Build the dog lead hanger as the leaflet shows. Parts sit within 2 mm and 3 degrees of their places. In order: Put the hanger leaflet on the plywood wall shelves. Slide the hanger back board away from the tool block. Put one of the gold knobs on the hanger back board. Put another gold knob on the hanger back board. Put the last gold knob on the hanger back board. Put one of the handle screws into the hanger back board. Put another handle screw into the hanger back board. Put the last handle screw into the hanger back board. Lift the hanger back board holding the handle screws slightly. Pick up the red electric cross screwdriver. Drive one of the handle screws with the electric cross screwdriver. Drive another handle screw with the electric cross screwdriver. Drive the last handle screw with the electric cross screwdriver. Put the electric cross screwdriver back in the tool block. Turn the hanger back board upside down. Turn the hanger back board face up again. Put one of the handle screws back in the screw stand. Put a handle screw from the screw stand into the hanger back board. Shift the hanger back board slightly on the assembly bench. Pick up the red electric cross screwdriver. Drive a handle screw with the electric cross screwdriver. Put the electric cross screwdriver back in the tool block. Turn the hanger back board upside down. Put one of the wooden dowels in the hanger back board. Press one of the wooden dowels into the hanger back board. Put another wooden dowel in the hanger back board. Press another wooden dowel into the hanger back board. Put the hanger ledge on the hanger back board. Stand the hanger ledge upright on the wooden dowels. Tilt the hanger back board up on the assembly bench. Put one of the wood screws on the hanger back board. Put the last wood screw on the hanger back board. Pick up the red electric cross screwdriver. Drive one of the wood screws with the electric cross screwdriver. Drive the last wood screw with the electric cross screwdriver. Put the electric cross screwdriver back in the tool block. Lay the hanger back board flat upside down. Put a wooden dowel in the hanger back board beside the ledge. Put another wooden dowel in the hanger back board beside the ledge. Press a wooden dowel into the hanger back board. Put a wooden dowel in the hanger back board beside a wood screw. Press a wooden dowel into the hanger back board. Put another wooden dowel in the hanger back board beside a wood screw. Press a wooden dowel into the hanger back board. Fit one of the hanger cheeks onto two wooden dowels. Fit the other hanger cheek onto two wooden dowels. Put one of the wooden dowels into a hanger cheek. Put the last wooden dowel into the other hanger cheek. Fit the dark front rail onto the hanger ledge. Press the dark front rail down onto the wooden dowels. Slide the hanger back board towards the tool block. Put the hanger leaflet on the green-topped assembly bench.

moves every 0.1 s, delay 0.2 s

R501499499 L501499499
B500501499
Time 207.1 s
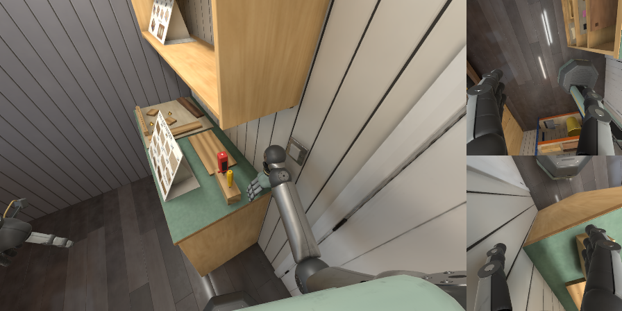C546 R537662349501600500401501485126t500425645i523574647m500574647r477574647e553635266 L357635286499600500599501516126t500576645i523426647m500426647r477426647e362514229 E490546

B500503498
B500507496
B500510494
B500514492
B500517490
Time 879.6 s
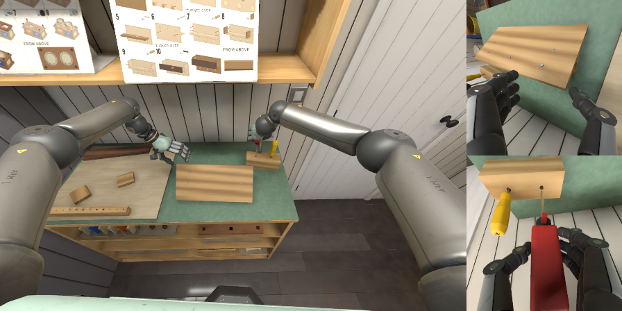C547 R533636408506577564400500509035t500474643i523529646m500527646r477525646e582566310 L434650381550587498414550503083t500551645i523450647m500450647r477451647e401562310 E502547

hold
hold
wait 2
R502498498 L503499495
R503497497
R502497497 L502498496
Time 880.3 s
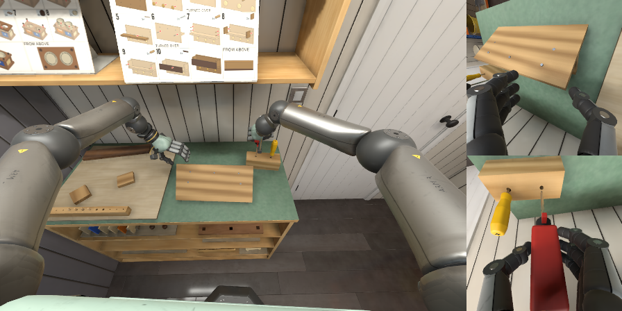C547 R533637408506577564400500509035t500474643i523529646m500527646r477525646e582566310 L434650381550587498413550503083t500551645i523450647m500451647r477451647e401562310 E502547

hold
hold
L501499497
R500500498
R499502498500501500500
R498504498
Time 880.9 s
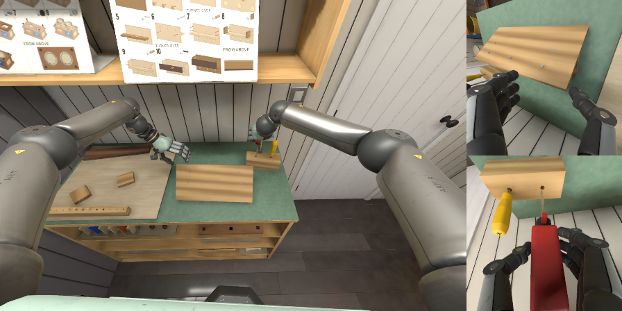C547 R533636408506577564400500509035t500474643i523529646m500527646r477525646e583566309 L434650381550587498413550503083t500551645i523450647m500450647r477451647e400562310 E502547

R499504499
R500503499
R501502499
R501501498
R501501498
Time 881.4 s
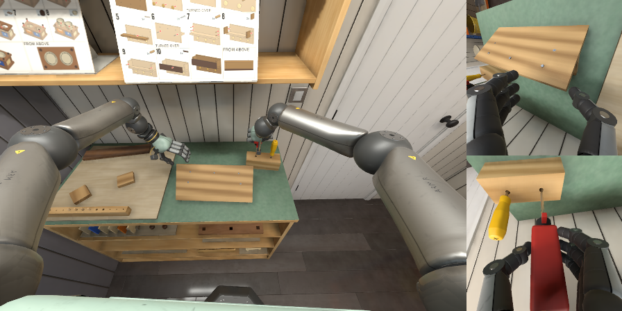C547 R533639408506577564400500510035t500474643i523529646m500527646r477525646e581567310 L434650381550587498414550503083t500551645i523450647m500450647r477451647e400562310 E502547

R501502499
R501503498
R501502498
R501502498
R501502498
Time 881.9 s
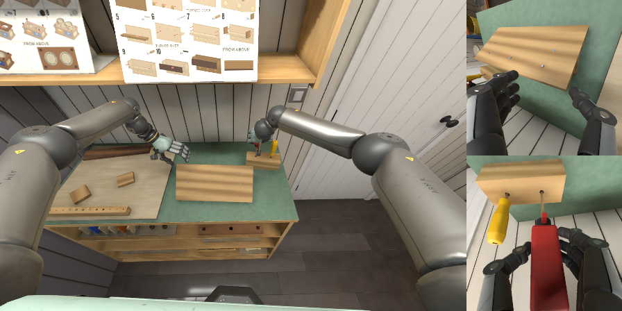C547 R533641409506577564400500510035t500474643i523529646m500527647r477525646e581568310 L434650381550587498414550503083t500551645i523450647m500450647r477451647e400562310 E502547

R500503498
R500502498
hold
Rt500538481i500475491m500474491r500477493
hold
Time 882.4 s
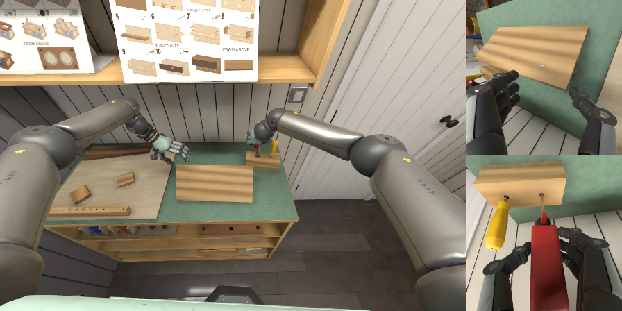C547 R533643409506577564400500510035t500474643i523529646m500527646r477525646e580569309 L434650381550587498414550503083t500551645i523450647m500450647r477451647e400562310 E502547

hold
R501507498
R501515498
R501520498
R501519498
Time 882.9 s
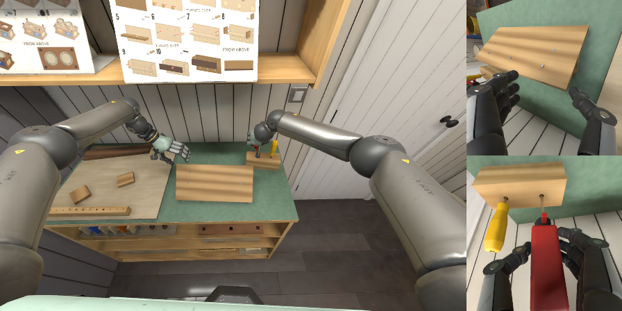C547 R533646409506577564400500510035t500474643i523529646m500527646r477525647e580570309 L434650381550587498414550503083t500551645i523450647m500450647r477451647e400562310 E502547

R501516498
R501513497
R501505498
hold
R501498498
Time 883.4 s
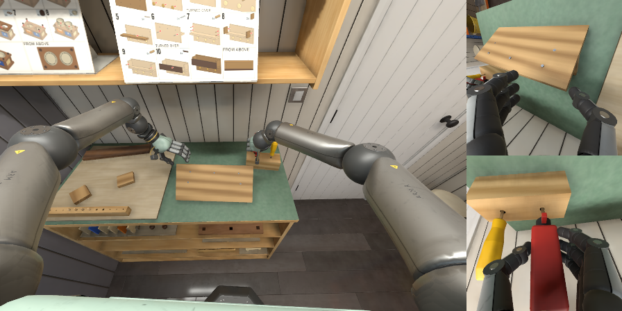C547 R533655409506577564400500510035t500474643i523529646m500527646r477525647e578575309 L434650381550587498414550503083t500551645i523450647m500450647r477451647e400562310 E502547

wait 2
R501499498t500521493i500487497m500487497r500488497
Rt500501500i500499500m500499500r500499500
Rt500499500i500501500m500501500r500501500
hold
Rt500500499i500501500m500501500r500501500
Ri500501500m500501500r500501500
Rt500496500i500505500m500505500r500505500
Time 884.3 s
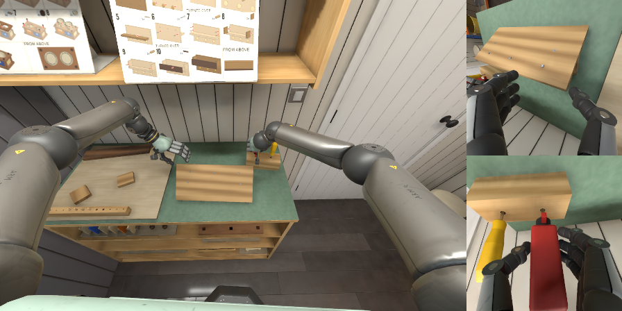C547 R533656409506577564400500510041t500471644i523531646m500529647r477527647e578575309 L434650381550587498414550503083t500551645i523450647m500450647r477451647e400562310 E502547

Rt500491501i500508500m500508500r500510500
Rt500487501i500511500m500510500r500512500
R501499498i500508500m500508500r500510500
Ri500504500
Ri500501500
Ri500499500
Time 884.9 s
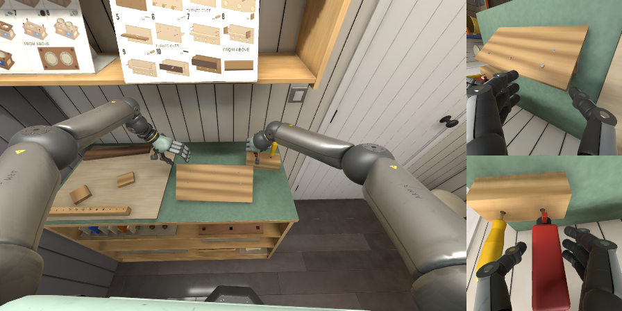C547 R533656409506577564400500510062t500460645i523541647m500539647r477539647e578575309 L434650381550587498414550503083t500551645i523450647m500450647r477451647e400562310 E502547

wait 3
R500495495
R500487489
R500480483
R500477480e511489500
R499479482
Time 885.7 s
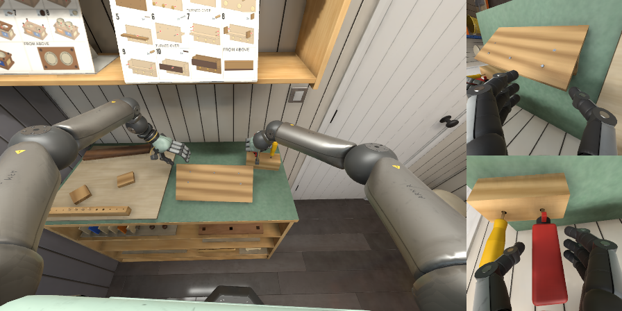C547 R532653407506577564400500510065t500458645i523541647m500540647r477541647e580574308 L434650381550587498414550503083t500551645i523450647m500450647r477451647e400562310 E502547

R500483486
R500490491
R501495496
hold
hold
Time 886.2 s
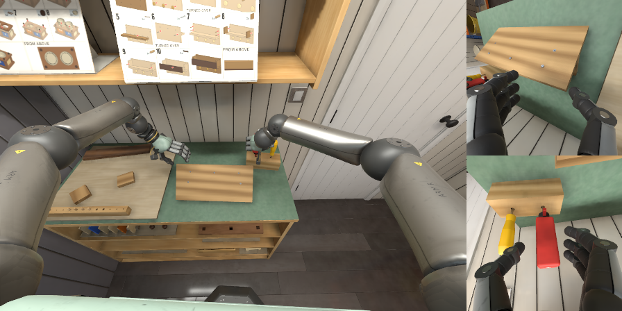C547 R532644399506576564400500510065t500458645i523541647m500540647r477541647e586570308 L434649381550587498414550503083t500551645i523450647m500450647r477451647e400562310 E502547

hold
hold
R498499495497499502500t500498500i500501500m500502499r500501499
R496498491493498506500t500495500i500505500m500505499r500505499
R495498488490496509500t500491500i500508500m500509500r500508500
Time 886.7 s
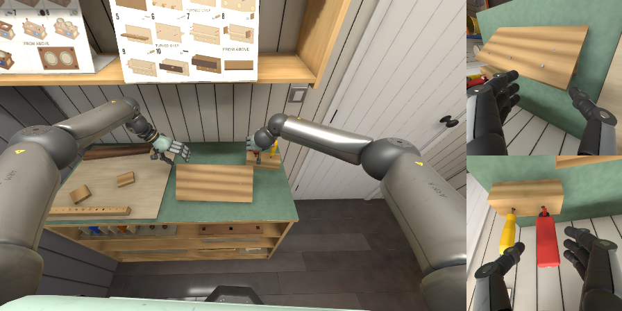C547 R532644399506577564400500510065t500458645i523541647m500540647r477541647e586570308 L434649381550587498414550503083t500551645i523450647m500450647r477451647e400562310 E502547

R494498486489495511500i500508500r500508500
R494497484488495511500
R493496484486495512500
R493497486486495512500
R493497486486495512500
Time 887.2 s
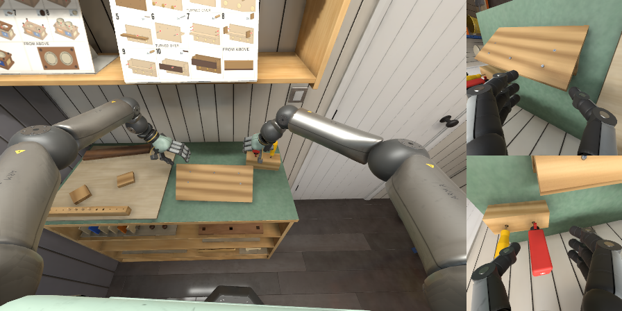C547 R527643392487587547401483503082t500450645i523549647m500549647r477549647e589570306 L434649381550587498414550503083t500551645i523450647m500450647r477451647e400562310 E502547

R493498486486495511500
R493498486486495511500
R492497484486495512500
R491499484486495511500
R492506485487496509500
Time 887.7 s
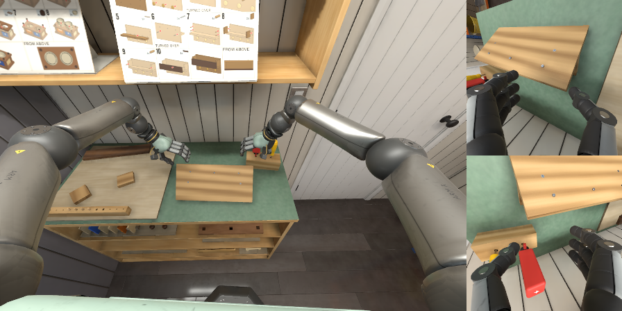C547 R523642385464591522407463502083t500449645i523550647m500549647r477550647e588569307 L434650381550587498413550503083t500551645i523450647m500450647r477451647e400562310 E502547

R494513487490496508500
R497517491494498505500
R499516495497499502500
R501509498
hold
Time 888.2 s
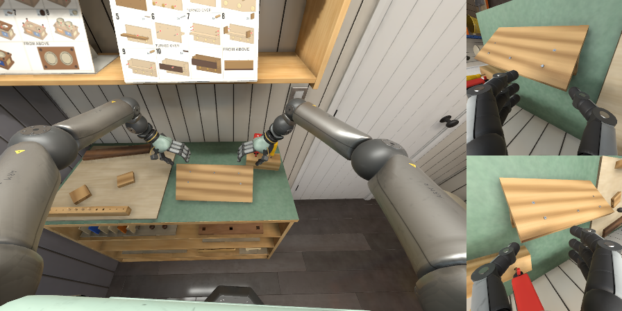C547 R519648379450587503413450504083t500449645i523550647m500549647r477550647e582572309 L434650381550587498414550503083t500551645i523450647m500450647r477451647e400562310 E502547

hold
hold
hold
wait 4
R500508496 L502508497501500500500
R500515494 L502516497
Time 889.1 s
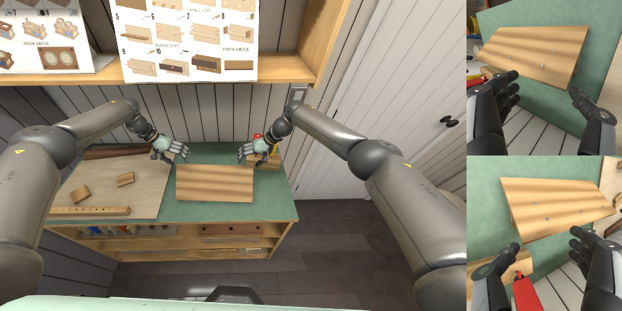C547 R519650379450587502413450504083t500449645i523550647m500549647r477550647e580572309 L434650381550587498414550503083t500551645i523450647m500450647r477451647e400562310 E502547

R500516494 L502517497
R499510496 L503512498
R495504497 L506506498
R492500498 L509501497
R489499498 L512499496
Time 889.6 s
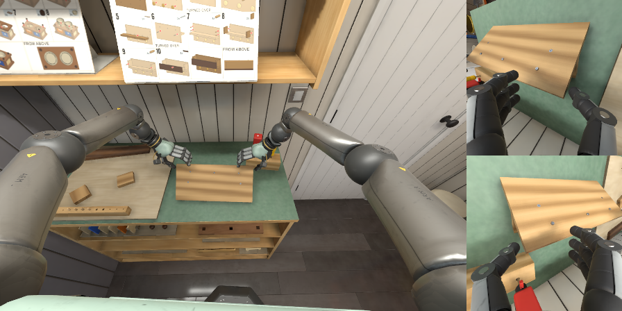C547 R518656378450587502413450504083t500449645i523550647m500549647r477550647e579575308 L435657381550587498414550504083t500551645i523450647m500450647r477451647e402566310 E502547

R486499498 L515498496
R484498498 L518499496
R483499498t500506501 L520500496t500493501
R486500497t500510502 L517500497t500488502
Rt500516503 Lt500483503
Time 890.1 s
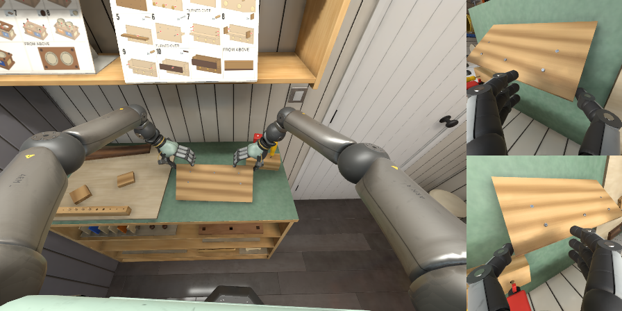C547 R514656378452588502413452504092t500440643i523550647m500549647r477550647e575575310 L439656381549587499413549503093t500561643i523450647m500450647r477451647e402566310 E502547

Rt500520503 Lt500478503
Rt500523503 Lt500475503
Rt500526503 Lt500472503
Rt500528503 Lt500470503
Rt500530503 Lt500468502
R490499497t500532502 Lt500466501
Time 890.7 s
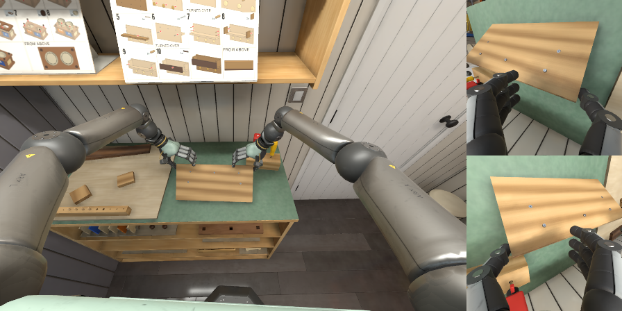C547 R513656378454588502412453504095t500436643i523550647m500549647r477550647e574575310 L440656381547588499412547503096t500565643i523450647m500450647r477451647e402566311 E502547

R488497498t500533502 L513498496t500465501
R485487500500496505500t500534501 L511488493500499496500t500464500
R482476500500494505500t500535500 L509477488500496496500t500462499
R482470489501495505500t500537499 L509471480t500460499
R484472473t500539499 L512472471t500459498
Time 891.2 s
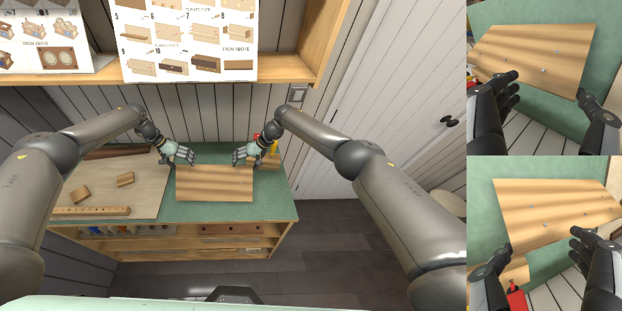C547 R513655378454589501411454504093t500439644i523550647m500549647r477550647e572574310 L439656380546589499411546501094t500562644i523450647m500450647r477451647e399566309 E502547

R488479462t500540498 L515478465t500459497
R489485460t500541497e528509489 L517485463t500459496
R488491459t500542497 L517491462t500458496
R486495460t500542496 L516495463t500459496
R485499459 L516499462
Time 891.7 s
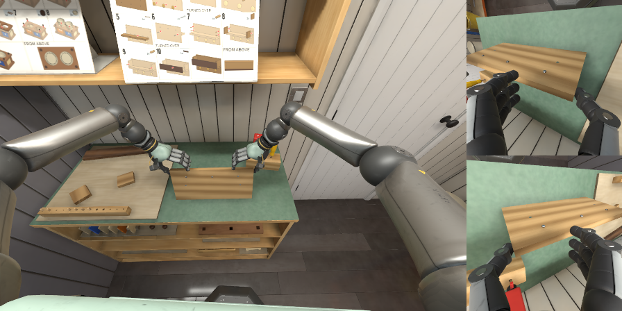C547 R512646367453589501411453501092t500440644i523550647m500549647r477550647e587574306 L438646366546589501411546498091t500559644i523450647m500450647r477451647e381564296 E502547

R485503459 L516503462
R485507460t500540496 L517508463t500461496
R484512460 L517513463
R483516463t500539496 L518517466
R483520465500498507500 L518521469501502494500
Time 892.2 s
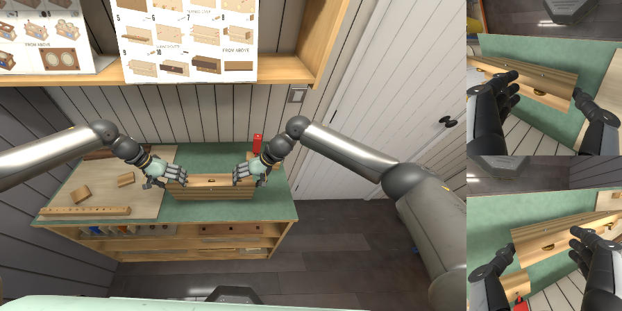C547 R513647347455589501411455500088t500444644i523550647m500549647r477550647e599580299 L437648345545589502411545498087t500555644i523450647m500450647r477451647e369565284 E502547

R483524468502498508500 L518524471503502493500e491507482
R482525471505498508500 L518525474506502493500t500464497e491506481
R482525474509498508500 L518526476510503493500t500465497
R483522475513498508500t500538496 L518523477514503493500
R484520476517498507500t500538496e516520470 L519522478517503494500
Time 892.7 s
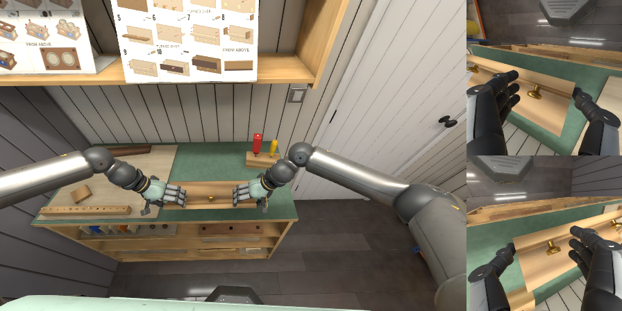C547 R513659331455589505410456497088t500444644i523550647m500549647r477550647e607588290 L437660329544589506410545500087t500555644i523450647m500450647r477451647e363566273 E502547

R484520478519498507500e514520468 L519522480519502494500t500464497
R483521484520498507500e511522467 L519523487520502494500t500464498
R484521494518498507500t500538497 L519523496520503494500
R485521506515498506500 L519523508516503495500
R485518517512498505500 L518519519512503495500t500463498
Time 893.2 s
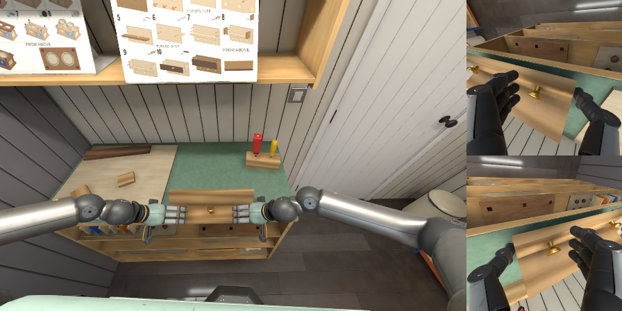C547 R513673323454583532411458482088t500443644i523550647m500549647r477550647e615598275 L437673322545583533411542515089t500557644i523450647m500450647r477451647e358568259 E502547

R484515523508498505500t500537497 L518517526508503495500
R484512523 L518514524
R486506514 L516508516502503495500
R489500505 L513502507
R495498499t500536498 L508499500
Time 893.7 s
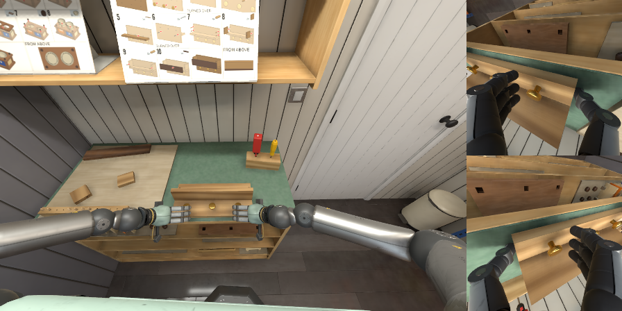C547 R513684333454578544411460478088t500444644i523550647m500549647r477550647e613604269 L437685332545577545411539522089t500557644i523450647m500450647r477451647e361577261 E502547

R500497498501497505500 L503499500
R505496498t500531497 L498498500
R508495498t500526497 L495496499t500473497
R511494498t500520497 L492495498t500479497
R512495498t500512498 L491495498t500486498
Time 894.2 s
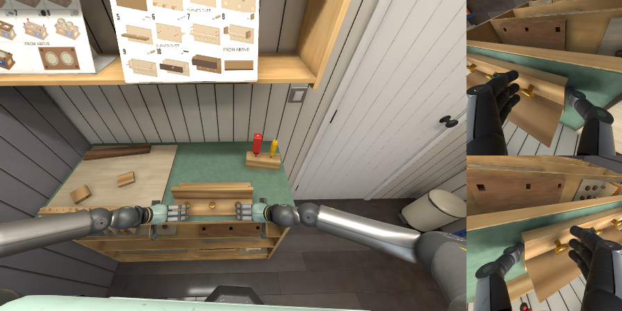C547 R517685334452576543412458476072t500460645i523550647m500549647r477550647e615603267 L433685333547576545412541523073t500541645i523450647m500450647r477451647e361577261 E502547

R510499499t500499500 L493498498t500496499
Rt500480502 Lt500514502
Rt500476502 Lt500523502
Rt500480501 Lt500522501
Rt500488500 Lt500515500
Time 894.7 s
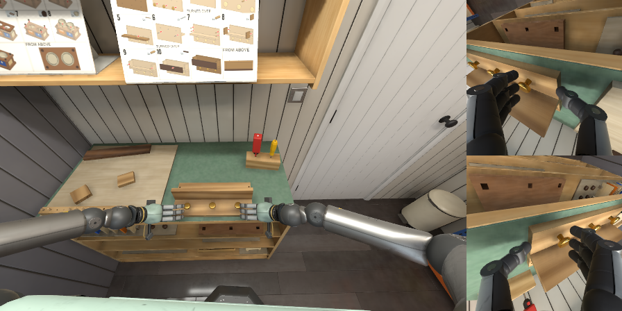C547 R521683334450575543414457475063t500469644i523550647m500549647r477550647e618601266 L429684333549575544413543524061t500529644i523450647m500450647r477451647e360576260 E502547

hold
R501499498 L500499499
L500499500t500502500
hold
hold
